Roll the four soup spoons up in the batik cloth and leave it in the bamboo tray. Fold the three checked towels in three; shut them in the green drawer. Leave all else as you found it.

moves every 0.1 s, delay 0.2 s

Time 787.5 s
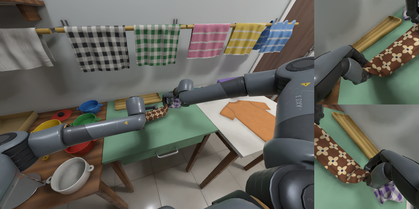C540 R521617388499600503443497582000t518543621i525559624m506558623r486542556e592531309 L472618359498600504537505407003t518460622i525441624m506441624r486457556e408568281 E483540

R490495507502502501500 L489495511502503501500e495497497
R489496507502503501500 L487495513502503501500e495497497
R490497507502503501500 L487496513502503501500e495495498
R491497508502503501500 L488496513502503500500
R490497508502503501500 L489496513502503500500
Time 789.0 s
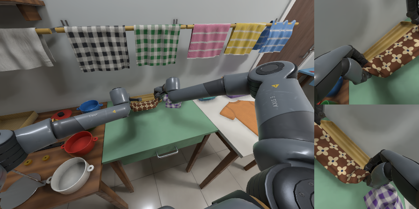C540 R506613402495599514455485588000t518543621i525559624m506558623r486542556e582536317 L453614380496599515523516404003t518460622i525441625m506441624r486457556e403564279 E483540

R491499511502502501500 L490499514502502501500
R491500511502502501500 L490499514
R491500512502501501500 L490499515502501501500e504497503
R490500512502501501500 L490499515502501501500
R491500512502502501500 L490499515502502500500
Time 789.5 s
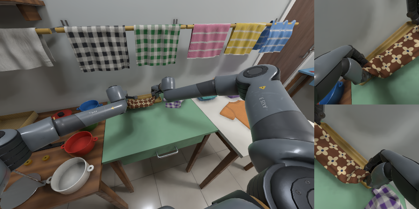C540 R501614408494598518459482589000t517543621i525559624m506558623r486542556e576540320 L448614388494598518520519404003t518460622i525441625m506441624r486457556e405564280 E483540

R491499513502502501500 L491499515502502500500
R491499513502501501500 L491499515503501501500
R492500513502501501500 L491499515503501501500
R492501514e485505504 L492500515
R492502514502501500500e483503504 L492501516501501501500
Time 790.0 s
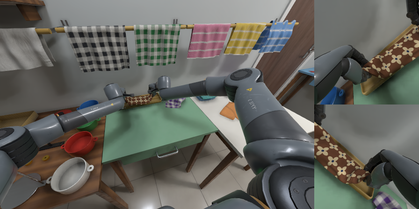C540 R496613416493598521461478589000t517543621i525559624m506558623r486542556e570543323 L442615397493597522517523404003t518460622i525441625m506441624r486457556e408564282 E483540

R493502513502501500500e484505504 L493502514502501501500
R494503511501501501500 L494502512
R496503508501501501500 L496502509
R498501506 L497500507501501500500
R499500503
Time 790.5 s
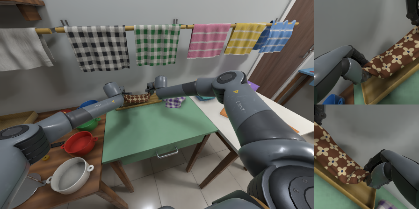C540 R492615423493597523463476590000t517543621i525559624m506558623r486542556e561546325 L438616405493597524516525404003t518460622i525441625m506441624r486457556e414565285 E483540

L499499500
hold
hold
hold
hold
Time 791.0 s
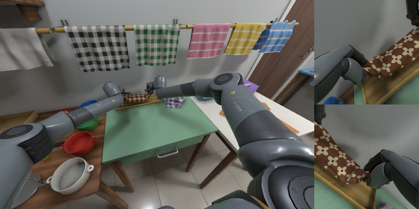C540 R492615424493597524463475589000t517543621i525559624m506558623r486542556e560548325 L438616406493597525515526404003t518460622i525441625m506441624r486457556e415565285 E483540

R500501500 L501501500
R501502501 L501502500
R502504501 L502504500
R502506501 L502506500
R501507502 L503506500
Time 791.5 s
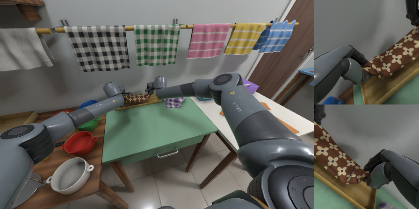C540 R492616425493597524463475590000t517543621i525559624m506558623r486542556e559548325 L438617406493597525515526405003t518460622i525441625m506441624r486457556e415565286 E483540

R501506502 L502506501
R501506502 L501506501
R501507502 L501506501
R501507502 L502506501
R501506502 L501506502
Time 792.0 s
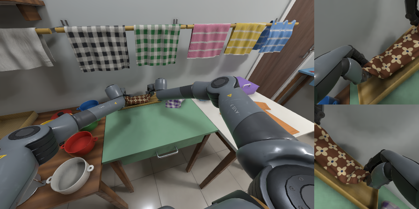C540 R493620426493597524463475589000t517543621i525559624m506558623r486542556e558551325 L439621407493597525515526404003t518460622i525441625m506441624r486457556e417568286 E483540

R500506502 L500506503
R500507503 L500506503
R500507503 L499506503
R500507504 L498506503501500500500
R499506504501500500500 L498506503
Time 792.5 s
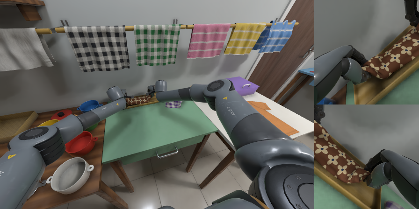C540 R493624427493597524463475589000t517543621i525559624m506558623r486542556e556554326 L439624408493597525515526404003t518460622i525441625m506441624r486457556e421570287 E483540

R500505504 L498506504
R500505504 L498505504
R501505504 L498504503
R501504503 L498503501
R500503501 L498503501
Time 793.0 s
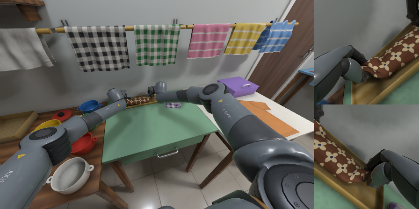C540 R493627430493597525463474589000t517543621i525559624m506558623r486542556e553557326 L438628410493596526515526405003t518460622i525441625m506441624r486457556e424571288 E483540

hold
R500503501
hold
hold
hold
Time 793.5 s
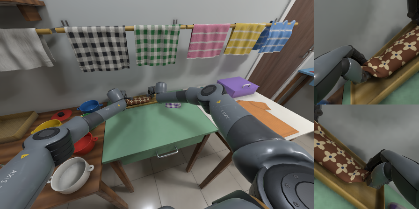C540 R493627431493597525463474589000t517543621i525559624m506558623r486542556e552558326 L438629411493596526515526405003t518460622i525441625m506441624r486457556e426572288 E483540

hold
hold
L500501501
L500502501
hold
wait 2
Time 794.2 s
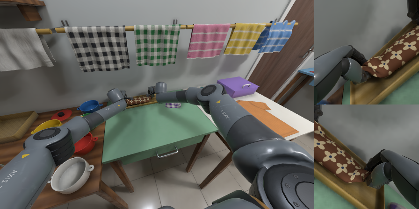C540 R493627431493597525463474589000t517543621i525559624m506558623r486542556e552558326 L438629411493596526515526405003t518460622i525441625m506441624r486457556e426572288 E483540

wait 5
R501501500 L499499501
R501500500 Lt501484494
Rt501507497i500494498m500496498r500500502 L500498500t500489496i499508497m500506497r500501502
R500499500t500496501i500499500m500501500r500498506 Lt499500500i500502499m500501499r500501505
R500498499t499488503i500504501m500505501r500499507 L500498499t499509501i500496500m500496500r500500507
Rt499488503r500499506 L501499499t499508501i500497500m500498500r500500507
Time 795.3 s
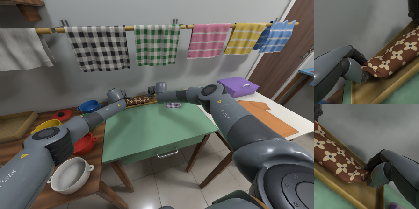C540 R493627430493597525463474589000t517543621i525559624m506558623r487542558e552558326 L437628411493596526515526405003t518460622i525441625m506441624r487458557e426572288 E483540

R500499499t499485502i501507500m500507501r500499505 L501499499t499512501i501493500m500494500r500501505
R500500499i500502500m500502500 Lt500505500i500497500m500497500r500501503
R500500499t500485501i500505500m500505500 L500499499t500506500i500495500m500495500
Ri500502500m500503500 Lt500502500
R500501498t500487500i500505500m500505500 L499499500t500504500i500495500m500495500
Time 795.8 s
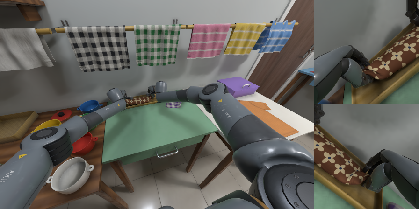C540 R493626430493597525463474589019t517529623i525565624m506565624r487540567e553557326 L438628410493596526515526405021t517472623i525435624m506435624r487459566e425572288 E483540

R501501498 L500498500i500497500m500497500
R501501499t500489500i500505500m500504500 Lt500505500i500496500m500496500e498495500
Rt500490500i500504500m500504500 L500499499t500503500
R500501499t500491500i500504500m500504500 L500499499t500504500i500496500m500496500
R500500499t500491500i500504500m500505500 L500499499
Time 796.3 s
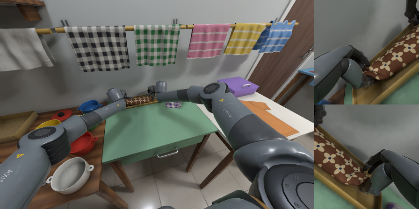C540 R493625430493597525463474589038t517517623i526572624m506571624r487540567e554557326 L438627410493596526515527405033t517478623i526429624m506429624r487459566e424571288 E483540

Rt500493501i500504500 L501498500t500505500i500496500m500496500
R501500499 Lm500497500
Rt499498501i500501500 L501499500
Rt499499500
Rt499501500
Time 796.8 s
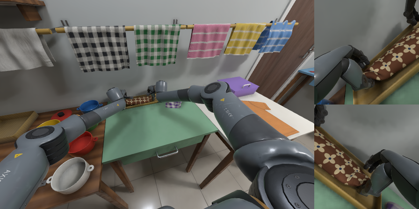C540 R493625429493597525463474589050t517510624i526577625m506577624r487540567e555556326 L438626410493596526515526405043t517483623i526424624m506424624r487459566e423570288 E483540

Rt500502500
Rt500503500
R500501501t500504500
Rt500504500 L500500500
R500498500t500504500 L499497499
R500494500 L499493499
R501488500 L499489499
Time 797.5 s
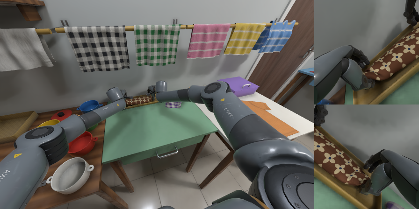C540 R493625429493597524463475589046t517514624i526577625m506577624r487540567e555556326 L438626410493596526515526405044t517484623i526423624m506423624r487459566e423570288 E483540

R502485499e504487501 L500486498
R502484498e505485500 L499485497
R502484498 L499485497
R502484498 L499486496
R502485497 L499485496
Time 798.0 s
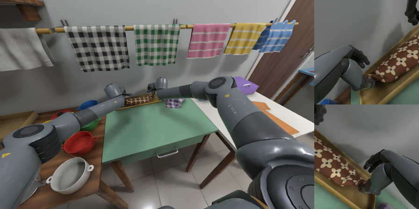C540 R494618429493597525463474589044t517516624i526577625m506577624r487540567e557551326 L437619409493596526515527405044t517484623i526423624m506423624r487459566e419567287 E483540

R503487496 L500486496
R503488497 L500488496
R501491498 L501491497
R501494498 L500494498
R500497499 L500498499
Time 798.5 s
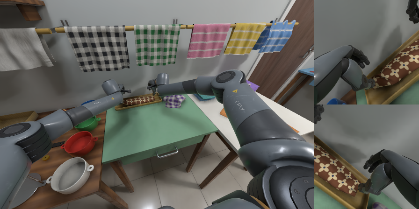C540 R495611427493597525463474589044t517516624i526577625m506577624r487540567e560546325 L437612407493596526515527405044t517484623i526423624m506423624r487459566e415564286 E483540

hold
hold
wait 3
L500499499
hold
hold
